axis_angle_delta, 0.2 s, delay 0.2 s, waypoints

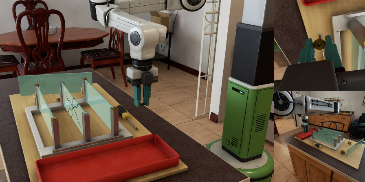R 677 253 148, 0 0 -100, 100 0 0, 22. Base. Camera 1110 1123 551, -40 -85 -35, -90 43 1

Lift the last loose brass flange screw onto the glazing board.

position: -0.7 0.0 -7.9; rotation: 0.20 -0.52 0.83 0.5; gripper: 2.0
base: 0.0 0.0 0.0
